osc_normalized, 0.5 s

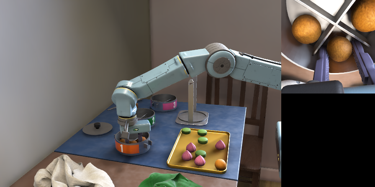R 691 282 35, 0 0 -100, -87 -49 0, 34. Camera 290 1201 566, 34 -89 -32, -94 -34 -4

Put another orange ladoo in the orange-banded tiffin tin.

[0.001, -0.001, -0.039, -0.001, 0.000, -0.010, -0.04]
